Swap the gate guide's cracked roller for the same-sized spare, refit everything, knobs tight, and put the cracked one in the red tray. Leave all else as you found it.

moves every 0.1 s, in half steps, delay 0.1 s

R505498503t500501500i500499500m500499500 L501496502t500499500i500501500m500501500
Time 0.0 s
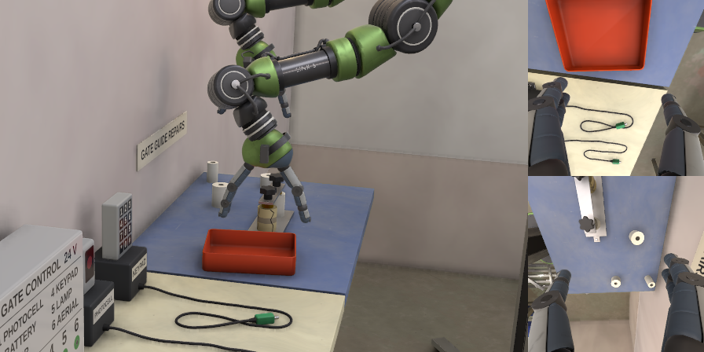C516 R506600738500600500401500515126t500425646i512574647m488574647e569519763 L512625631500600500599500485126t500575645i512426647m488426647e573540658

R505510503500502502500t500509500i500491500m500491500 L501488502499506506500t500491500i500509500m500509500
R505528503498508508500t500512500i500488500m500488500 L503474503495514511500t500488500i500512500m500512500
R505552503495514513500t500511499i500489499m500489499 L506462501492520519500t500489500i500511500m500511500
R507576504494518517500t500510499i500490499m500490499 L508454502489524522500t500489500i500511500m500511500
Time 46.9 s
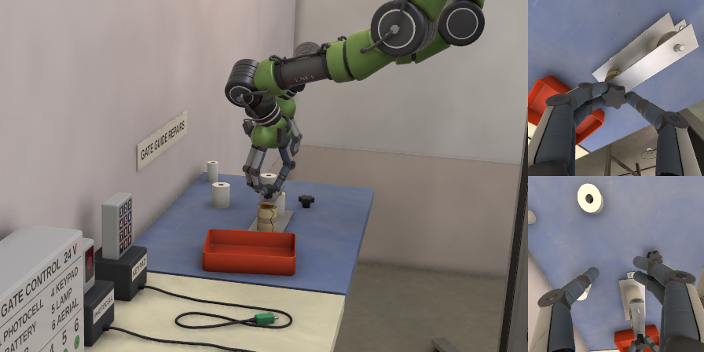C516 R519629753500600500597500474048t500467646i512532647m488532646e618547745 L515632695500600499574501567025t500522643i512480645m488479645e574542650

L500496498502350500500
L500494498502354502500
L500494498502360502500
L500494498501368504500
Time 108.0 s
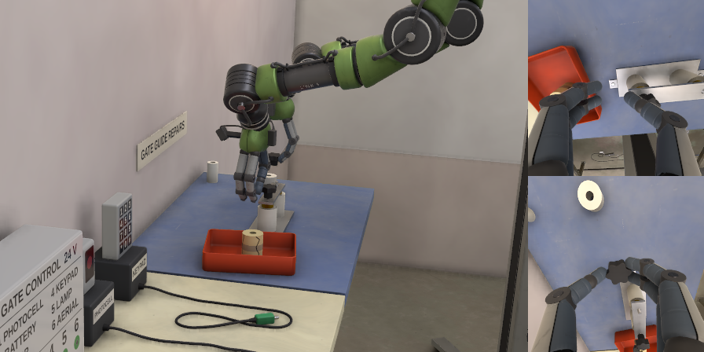C516 R518630753500600500597500474025t500479644i512521646m488522646e617547745 L507632686501600500540500592030t500520643i512472646m488473646e576543645

L531498542t500507502
L546500527t500509502
L555500510t500509502
L557502490t500507501
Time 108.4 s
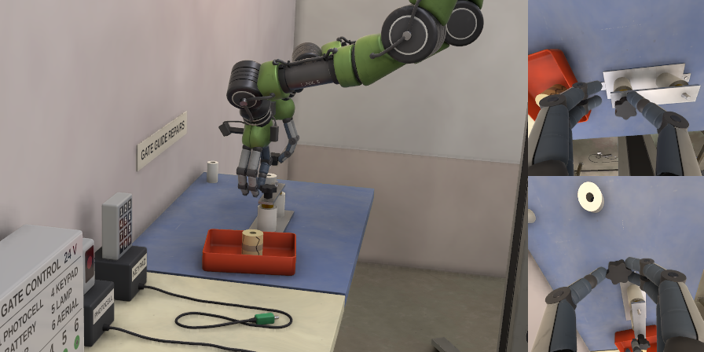C516 R518630753500600500597500474025t500479644i512521646m488522646e618547745 L509632693499600500539500592037t500526645i512472646m488473646e576543647

L550502471
L530502459
L514502450t500497499
L493502450t500495499
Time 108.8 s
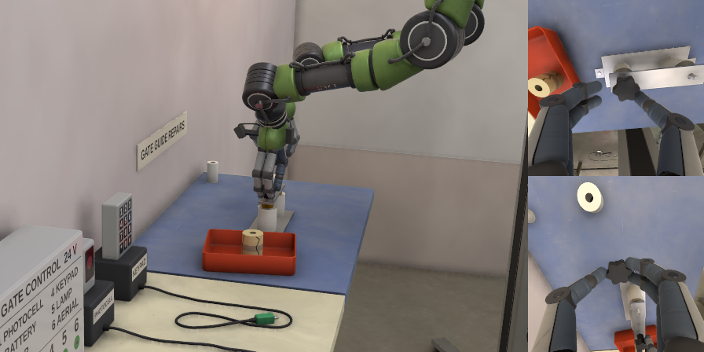C516 R519629753500600500597500474025t500479644i512521646m488522646e618547745 L517632690500600500539500592045t500534646i512472646m488473646e584545644

L476500455t500492499
Rt500519493i500482493m500480492 L457500469t500490499
L443498487t500489498
L435498510t500489498
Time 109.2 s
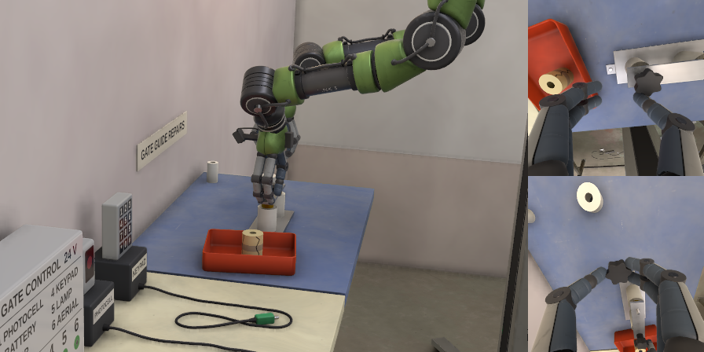C516 R519629753500600500597500474025t500479644i512521646m488522646e617547745 L516632683502600500541499591040t500530645i512472646m488473646e584545642

L443498534
L471502545t500501501
L496500550t500504502
L522498545t500506502
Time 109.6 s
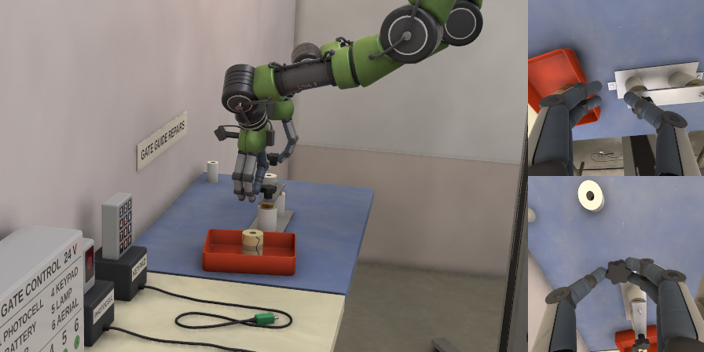C516 R518630753500600500597500474025t500479644i512520646m488522646e617547745 L506632687500600500540500592030t500520643i512472646m488473646e575543645

L540498536t500507502
L548498527t500507501
L553500520t500503502i500501501m500500501
L545500511t500501501i500509501m500509501
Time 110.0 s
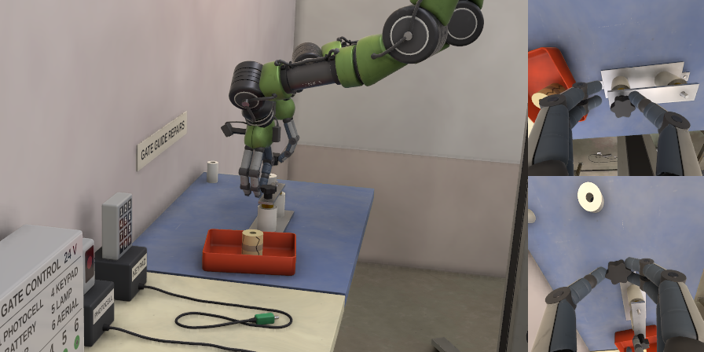C516 R518630753500600500597500474025t500479644i512520646m488522646e618547745 L511632694500600500539500592038t500528645i512472646m488473646e577543647

Lt500495499i500503500m500503500
Lt500482494i500512496m500512496
Lt500470487i500521492m500520492
Lt500467483i500525489m500525490
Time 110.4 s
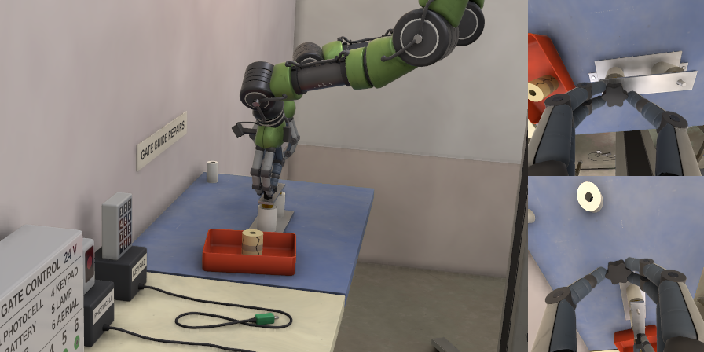C516 R518629753500600500597500474025t500479644i512520646m488522646e618547745 L515632695500600500539500592027t500522644i512478646m488479645e581544646

L500498500t500469485i500525490m500523491
hold
hold
L498498500500526500500
L498498500500556500500
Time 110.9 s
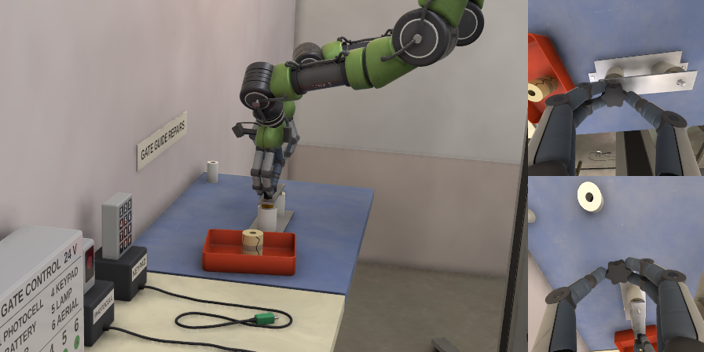C516 R518629753500600500597500474025t500479644i512520646m488522646e618547745 L515632695500600500540500592025t500521644i512479646m488480645e581544646

L498498500500590500500
L498498500502614500500
L498498500502630500500
L498498500500636500500
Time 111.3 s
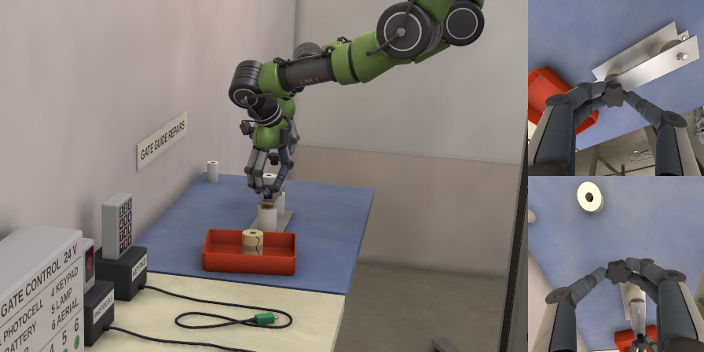C516 R518629753500600500597500474025t500479644i512520646m488522646e617547745 L515632695500600500578501563024t500521644i512479646m488480645e574542649

L498498500500638498500
L498498502500638498500
L498498502500638498500
L498498502500638500500
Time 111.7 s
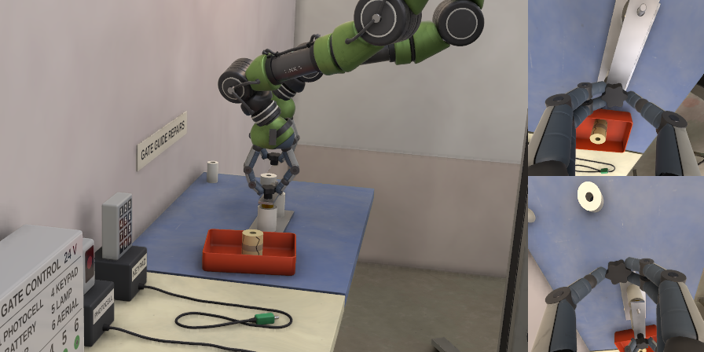C516 R518629753500600500597500474025t500479644i512520646m488522646e617547745 L515633694500600500600500491024t500521644i512479646m488480645e565537657

L498498502498638500500
L499498504498638500500
L499498504498638500500
L499498504500640500500
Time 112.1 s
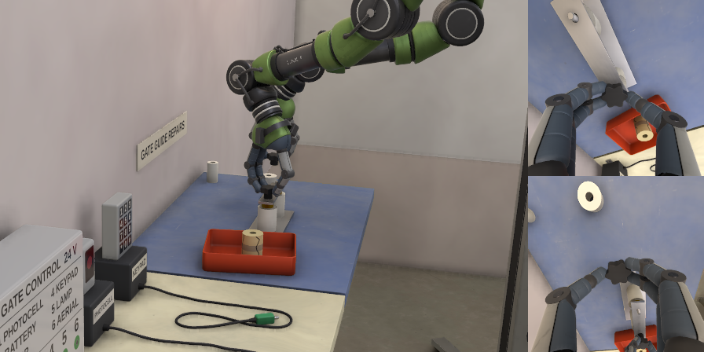C516 R518629753500600500597500474025t500479644i512520646m488522646e617547745 L515633694500600500565500424024t500521644i512479646m488480645e565536662

L499498504500640500500
L501498504500640500500
L501498504500638502500
L501498504500638502500
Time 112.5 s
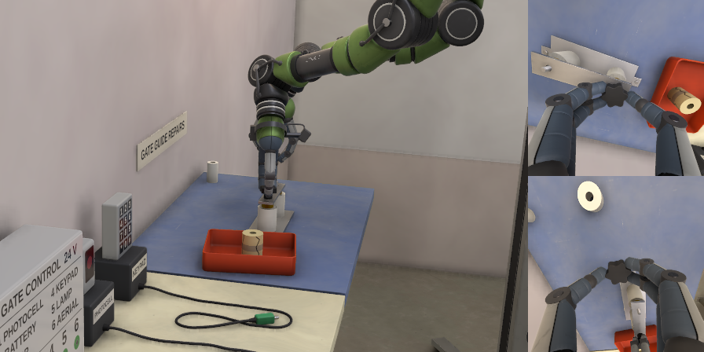C516 R518629753500600500597500474025t500479644i512520646m488522646e617547745 L515633694501600501494501400024t500521644i512479646m488481645e573539661

L503498505500638502500
L503498505500640502500
L504498503500640502500
L504498503500640502500
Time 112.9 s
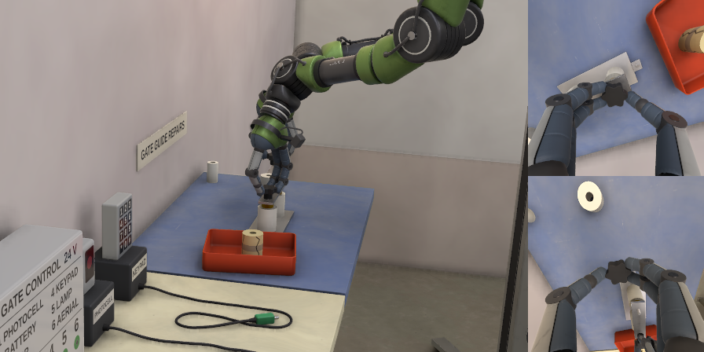C516 R518630753500600500597500474025t500479644i512520646m488522646e618547745 L514633695501600501426501433024t500521644i512479646m488481645e584544653

L504498503500636502500
L504498501502632502500
L504498501502618502500
L504498501502600502500
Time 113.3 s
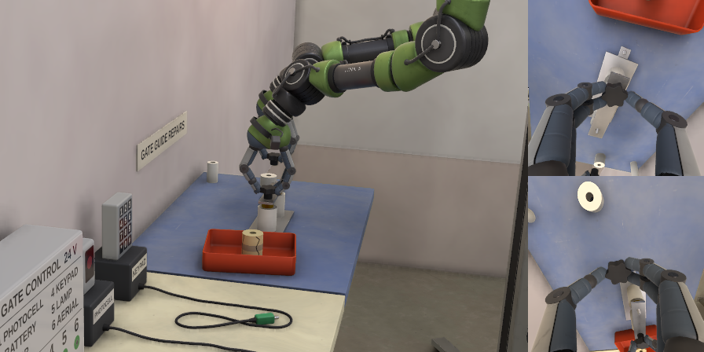C516 R518630753500600500597500474025t500479644i512520646m488522646e618547745 L514633695502600500400502502024t500521644i512479646m488481645e593546644

L502498500501568504500
hold
hold
Lt500474489i500522492m500518494
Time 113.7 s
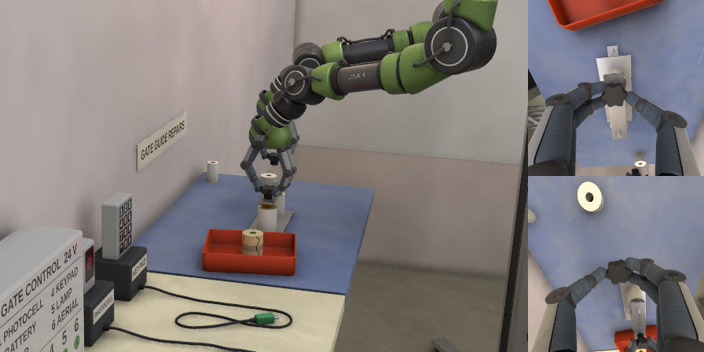C516 R518629753500600500597500474025t500479644i512520646m488522646e618547745 L514633695500600500408500538024t500521644i512479646m488481645e596547640

Lt500479492i500518494m500514496
hold
Lt500488496i500510497m500508498
Lt500499500i500501500m500501500
L502498498500500500500t500501500i500499500m500499500
Lt500502500i500498500m500498500
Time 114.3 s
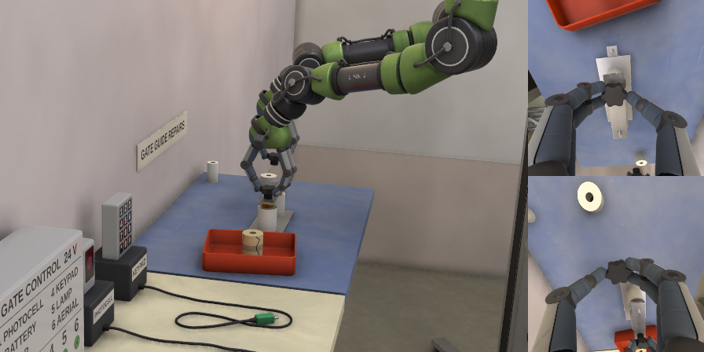C516 R518629753500600500597500474025t500479644i512520646m488522646e617547745 L514632695500600500408500539028t500523645i512477646m488478646e596547640

L502500498500488500500t500503500i500497500m500497500
L502500498500464500500t500506500i500493500m500493500
L502500498500434500500t500508500m500492500
L502498498500404500500t500505500
L502498500500382500500t500503500i500498500
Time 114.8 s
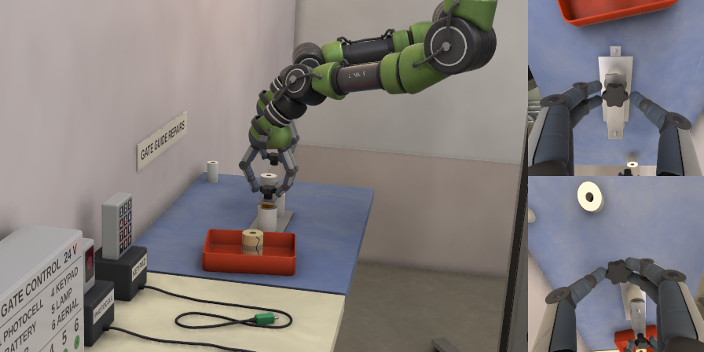C516 R518630753500600500597500474025t500479644i512520646m488522646e617547745 L515633695501600500403501524040t500529645i512471646m488472646e596547641

L500498500500368502500t500501501
L498498502500362502500
L498498500500360502500
L500496500498360502500
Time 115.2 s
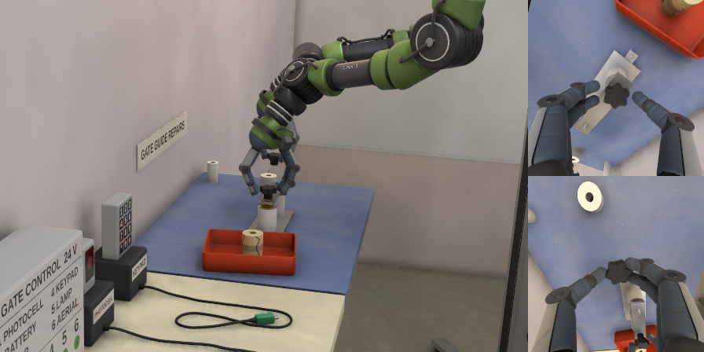C516 R518629753500600500597500474025t500479644i512520646m488522646e617547745 L515633695501600501410501456046t500532645i512470646m488469646e590546647

L502498498498360500500
L502498500498360500500
L502498498500360498500
L502496498500362498500
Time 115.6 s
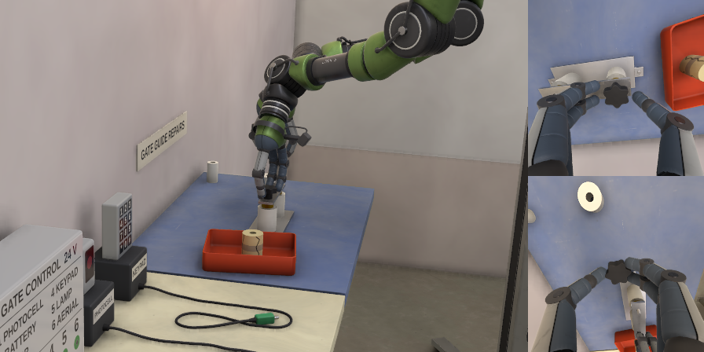C516 R518630753500600500597500474025t500479644i512520646m488522646e617547745 L515633695499600501468500405046t500532646i512470646m488469646e579542657

L503496496500362498500
L502498498498362498500
L502498498498360498500
L502498498498360498500
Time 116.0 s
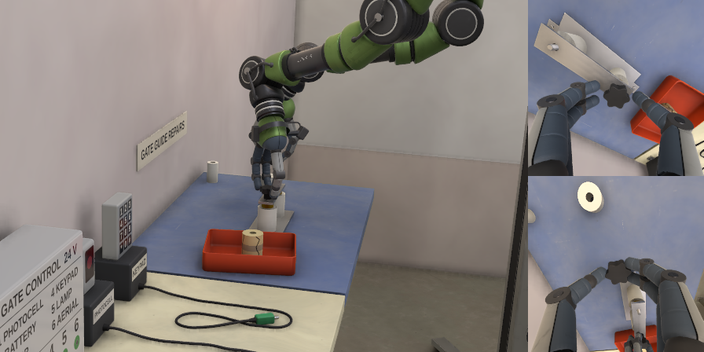C516 R518630753500600500597500474025t500479644i512520646m488522646e618547745 L515633695499600501544501410046t500532646i512470646m488469646e568537663

L502498498500360500500
L502498498500362500500
L502498498500362500500
L502498498500362498500
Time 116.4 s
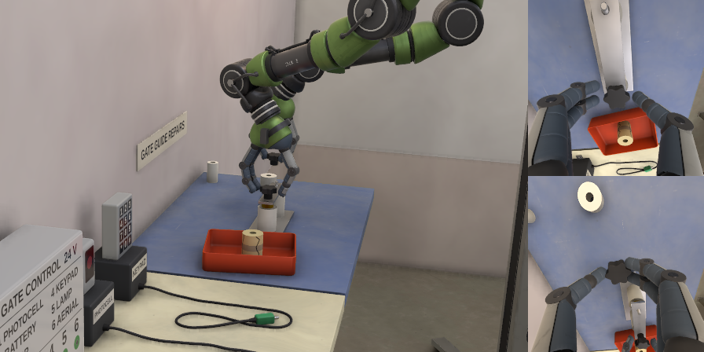C516 R518630753500600500597500474025t500479644i512520646m488522646e618547745 L515633695499600500595501468046t500532646i512470646m488469646e563536660

L504498499502360498500
L502498498502360500500
L502498498502360500500
L502498500502368500500
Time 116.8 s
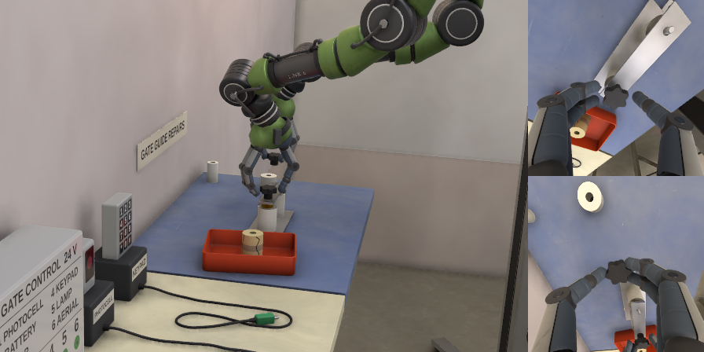C516 R518630753500600500597500474025t500479644i512520646m488522646e618547745 L515633695500600499590500545046t500532646i512470646m488469646e569540653

L504498501502384500500
L504498501502410500500t500493500i500506500m500506501
L502498498502446500500t500488500i500512500m500511500
L502498498500486500500t500488500i500512500m500511500
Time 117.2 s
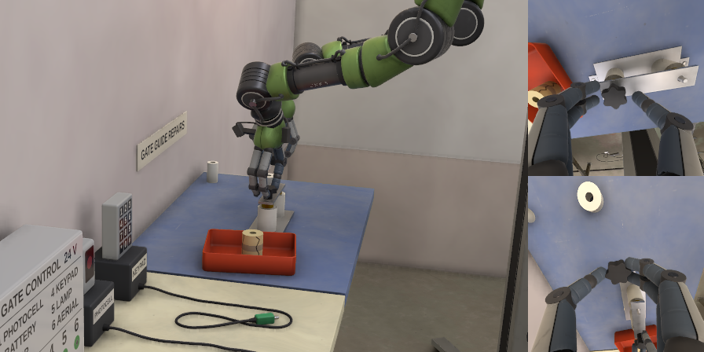C516 R518629753500600500597500474025t500479644i512520646m488522646e618547745 L515632695500600500541500591043t500531646i512471646m488470646e580544646

L500500498500528500500t500497499i500502499m500502499
L502500500500568500500t500491496i500507497m500507497
Rt500519494m500479492 L502500500500602500500t500478489i500517493m500517493
L502498500500626500500t500470484i500524491m500524491
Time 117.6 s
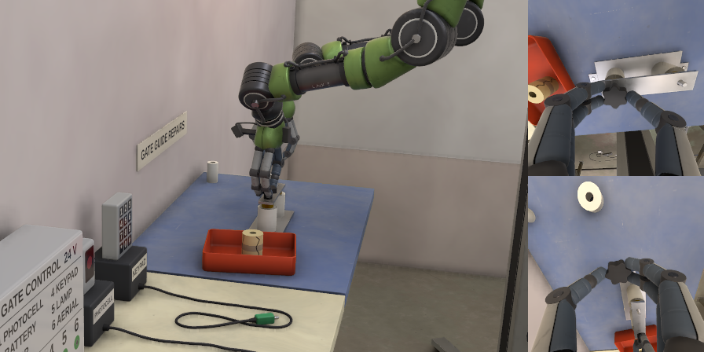C516 R518629753500600500597500474025t500479644i512520646m488522646e617547745 L515633695500600500545500589028t500522645i512477646m488477646e580544646

L502496498500640500500i500523491
Rt500521492i500484494m500481492 L502496498500638500500t500471485i500524491m500525491
L500496498500622498500
L500496498498596498500i500523491
